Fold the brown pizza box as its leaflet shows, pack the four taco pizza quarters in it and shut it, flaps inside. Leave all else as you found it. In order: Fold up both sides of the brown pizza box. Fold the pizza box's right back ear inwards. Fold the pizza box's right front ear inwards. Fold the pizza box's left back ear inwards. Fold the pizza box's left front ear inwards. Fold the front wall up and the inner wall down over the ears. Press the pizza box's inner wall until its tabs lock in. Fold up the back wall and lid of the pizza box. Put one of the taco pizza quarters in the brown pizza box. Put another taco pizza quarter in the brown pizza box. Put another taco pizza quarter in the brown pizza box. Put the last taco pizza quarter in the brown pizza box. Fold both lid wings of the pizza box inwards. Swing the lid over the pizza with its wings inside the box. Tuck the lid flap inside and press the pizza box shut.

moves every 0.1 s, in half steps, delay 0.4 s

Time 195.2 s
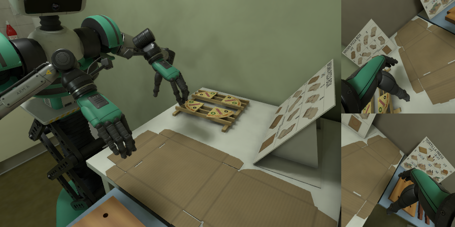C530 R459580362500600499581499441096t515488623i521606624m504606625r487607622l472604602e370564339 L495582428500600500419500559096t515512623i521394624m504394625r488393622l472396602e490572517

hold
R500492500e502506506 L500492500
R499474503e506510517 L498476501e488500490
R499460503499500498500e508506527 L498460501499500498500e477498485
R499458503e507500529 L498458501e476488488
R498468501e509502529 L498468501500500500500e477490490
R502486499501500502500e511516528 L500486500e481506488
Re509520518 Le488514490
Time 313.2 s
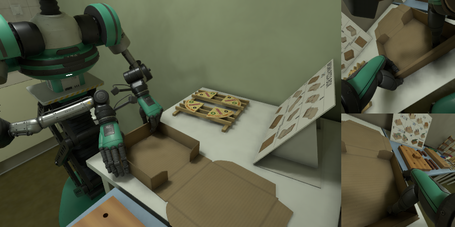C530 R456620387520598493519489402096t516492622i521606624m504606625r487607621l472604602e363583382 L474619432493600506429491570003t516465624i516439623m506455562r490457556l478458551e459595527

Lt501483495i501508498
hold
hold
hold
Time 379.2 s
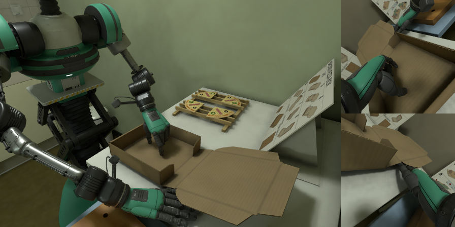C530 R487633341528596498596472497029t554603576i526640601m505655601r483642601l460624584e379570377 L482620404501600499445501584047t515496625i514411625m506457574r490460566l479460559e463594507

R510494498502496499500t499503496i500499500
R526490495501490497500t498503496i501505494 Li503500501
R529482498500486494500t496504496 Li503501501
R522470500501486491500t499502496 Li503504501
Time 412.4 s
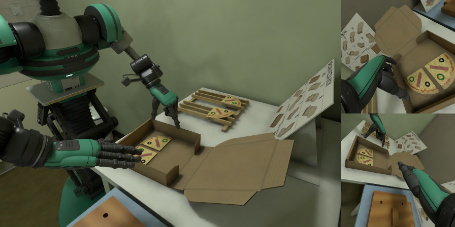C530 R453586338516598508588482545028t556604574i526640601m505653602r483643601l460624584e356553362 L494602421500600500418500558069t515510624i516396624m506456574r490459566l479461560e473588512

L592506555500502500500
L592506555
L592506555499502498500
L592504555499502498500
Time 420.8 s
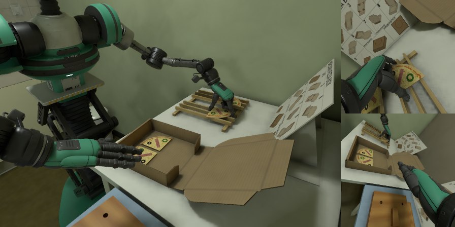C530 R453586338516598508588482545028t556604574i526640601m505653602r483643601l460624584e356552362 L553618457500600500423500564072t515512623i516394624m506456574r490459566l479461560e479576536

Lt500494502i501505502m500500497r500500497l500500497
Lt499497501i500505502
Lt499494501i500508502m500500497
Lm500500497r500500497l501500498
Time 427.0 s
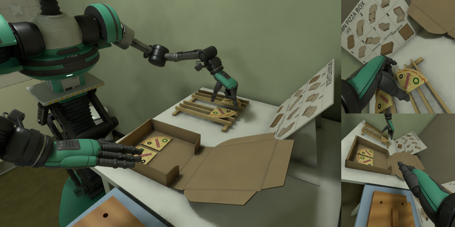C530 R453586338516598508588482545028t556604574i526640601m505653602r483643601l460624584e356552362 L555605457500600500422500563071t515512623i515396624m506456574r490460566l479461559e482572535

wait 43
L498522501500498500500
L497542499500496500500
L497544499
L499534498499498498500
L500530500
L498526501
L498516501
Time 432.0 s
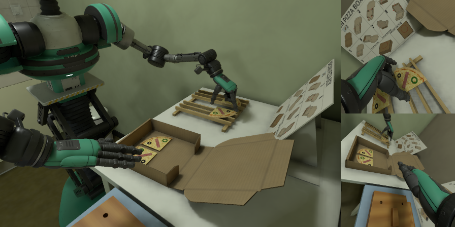C530 R453586338516598508588482545028t556604574i526640601m505653602r483643601l460624584e356552362 L555610457500600500421500562071t515512623i515396624m506456574r490460566l479461559e481574535

hold
L500500500
hold
hold
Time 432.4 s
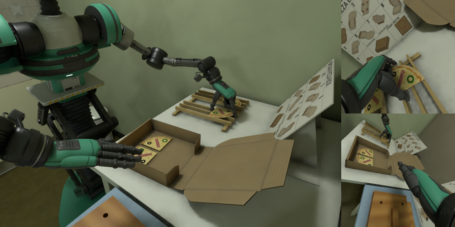C530 R453586338516598508588482545028t556604574i526640601m505653602r483643601l460624584e356552362 L555617457500600500421500561071t515512623i515396624m506456574r490460566l479461559e480576535

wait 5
L500500500501504502500t500496501i500501500
L501500502501506502500t500488501i500507501
Lt500483501i500511501
Lt500485501i500509500
Lt499498501i500499500m500500499r500500499
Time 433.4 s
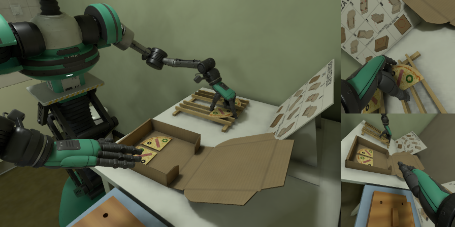C530 R453586338516598508588482545028t556604574i526640601m505653602r483643601l460624584e356552362 L555617457500600500421500561071t515512623i515396624m506456574r490460566l479461559e480576535

Lt500497502i500503502m500500497r500500497l500499498
Li500505502l501500497
Lt500494501i500510502m500500497r500500497l501499497
Lt499493500i500508501m500500497r500500497l501499497
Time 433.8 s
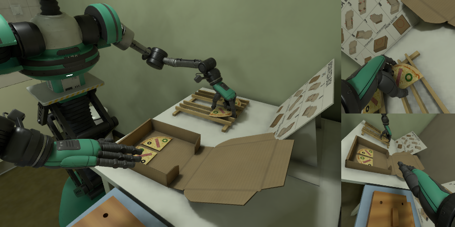C530 R453586338516598508588482545028t556604574i526640601m505653602r483643601l460624584e356552362 L555618457500600500423500563054t515499624i515405625m506456574r490460566l479461559e480576535

Lm500500497r500500497
L500496500t499492501m500500497r500500497l500500498
L500484500t500493501m500500497r500500497l500500498
L500466500
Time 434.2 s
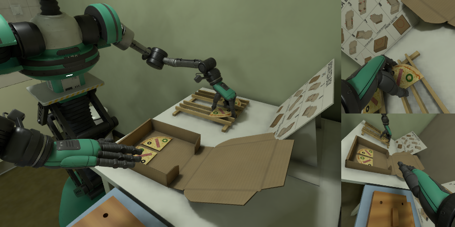C530 R453586338516598508588482545028t556604574i526640601m505653602r483643601l460624584e356552362 L555618457500600500422500563057t515502625i515404627m506456571r490460563l479460557e480576535

L499434498m500500497r500499498l500499498
L494412496
L476424475
L456452452500498500500t500495500m500499498r500499499l500499499
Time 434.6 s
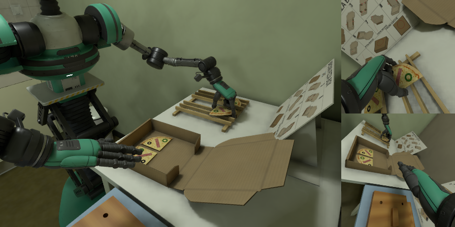C530 R453586338516598508588482545028t556604574i526640601m505653602r483643601l460624584e356552362 L555615457500600500422500563054t515500625i515405626m506456567r490460559l479460554e480576535

L440478433
L430492422
L426498419499498498500t500494501i500507501r499499499
L425498420
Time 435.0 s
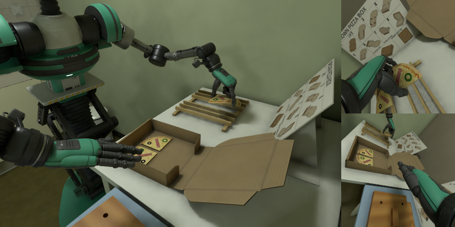C530 R453586338516598508588482545028t556604574i526640601m505653602r483643601l460624584e356552362 L552600453500600500422500563054t515500625i515405626m506456565r490459558l479459552e483572534

L424498418
L424498418497500499500
L426498419497498497500
L426498419
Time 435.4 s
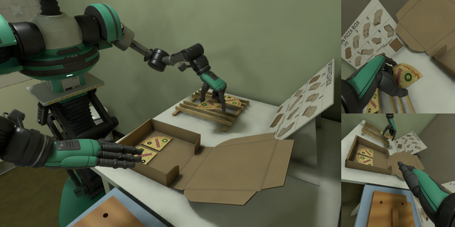C530 R453586338516598508588482545028t556604574i526640601m505653602r483643601l460624584e356552362 L537598436501600500421501562054t515500625i515406626m506455563r490458557l478458552e483576526

L425498420499498498500
L425498420
L426498417499498498500
L426498417e479498427
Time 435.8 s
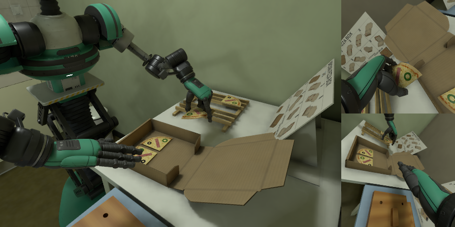C530 R453586338516598508588482545028t556604574i526640601m505653602r483643601l460624584e356552362 L521598419502600498421503561052t515498625i515408627m506455563r490458557l478458552e481580514

L426498419497498499500e477494429
L429502424e475492435
L444520442499500498500e487490456
L464542462499500498500e494494479
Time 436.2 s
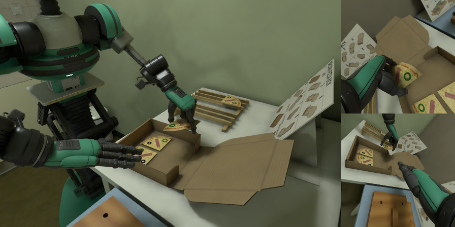C530 R453586338516598508588482545028t556604574i526640601m505653602r483643601l460624584e356552362 L505598401503600498420504560051t515498625i515408627m506455563r490458557l478458552e476582497

L485564482e492508501
L497574497
L501566502
L501550502
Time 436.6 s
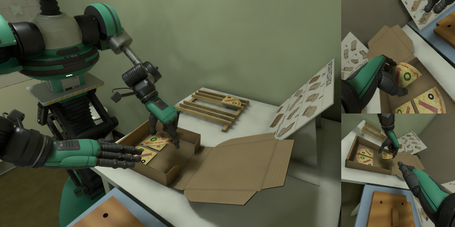C530 R453587338516598508588482545028t556604574i526640601m505653602r483643601l460624584e356552362 L491601386505600498419505559051t515498625i515408627m506455563r490458557l478458552e472580484

L498540501
L500532500
L500518500
hold
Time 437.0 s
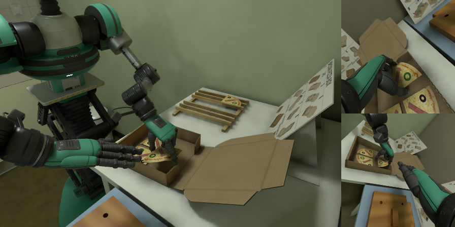C530 R453586338516598508588482545028t556604574i526640601m505653602r483643601l460624584e356552362 L490615385504600497419505559051t515498625i515408627m506455563r490458557l478458552e470583485

hold
L500500500
hold
hold
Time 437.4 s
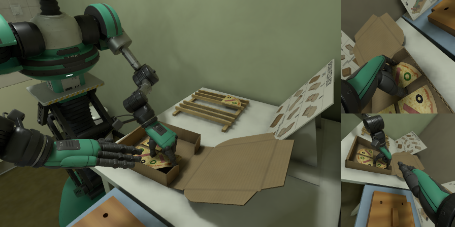C530 R453586338516598508588482545028t556604574i526640601m505653602r483643601l460624584e356552362 L490621384504600497419505559051t515498625i515408627m506455563r490458557l478458552e469584486

hold
Lt500497500i500502500
Lt500499500i500501500
Lt500501500i500499500
Lt500502500i500499500
Lt500503500i500499500
Lt500502500i500499500
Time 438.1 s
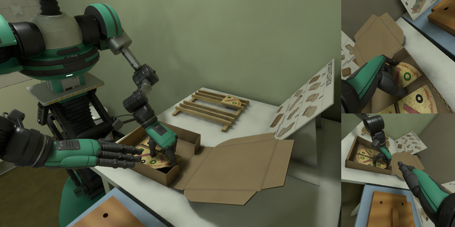C530 R453586338516598508588482545028t556604574i526640601m505653602r483643601l460624584e356552362 L490621384504600497419505559051t515498625i515408627m506455563r490458557l478458552e469584486

Lt500503501i500498500
L500498500
hold
hold
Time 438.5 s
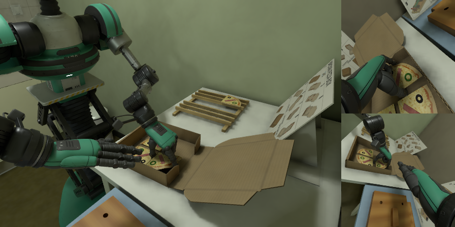C530 R453586338516598508588482545028t556604574i526640601m505653602r483643601l460624584e356552362 L490621384504600497419505559056t515501625i515405626m506455563r490458557l478458552e469584486

Li500502500
hold
hold
hold
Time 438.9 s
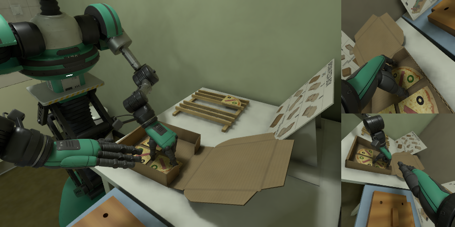C530 R453586338516598508588482545028t556604574i526640601m505653602r483643601l460624584e356552362 L490621384504600497419505559060t515504625i515402626m506455563r490458557l478458552e469584486

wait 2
L500484500
L499446503
L502414506t500503499i500497500m500501504r500500502l500501501
L509410512t500504499i500495499m500500506r500501504l501503503
L522430524t500504499i500495499m500500506r500501503l500502503
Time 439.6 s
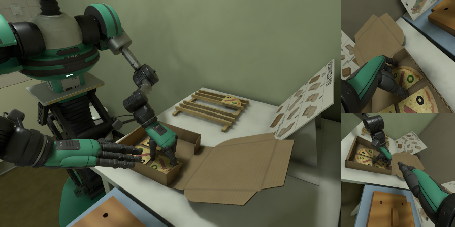C530 R453586338516598508588482545028t556604574i526640601m505653602r483643601l460624584e356552362 L490621384504600497419505559059t515504625i515404626m506455563r490458557l478458552e469584486

L542462548500498500500m500500506r500501506l501502504
L558488568501498502500i500497499m500501505l500500505e531498559
L565502576503498501500t500501500m500501504r500500504e531500570
L566504578503498501500r500500502e525500572
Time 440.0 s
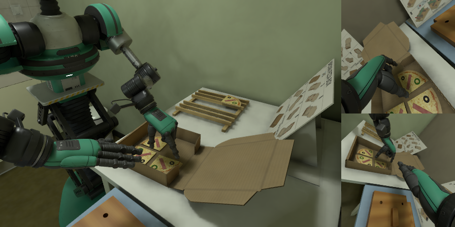C530 R453586338516598508588482545028t556604574i526640601m505653602r483643601l460624584e356552362 L491606386504600497419506559063t515506625i515401626m506456567r490458558l478459553e471581484

L566506578501496502500i500497499r500500502l501500501e520498574
L568504579
L568504579501498502500
L567504580501498502500
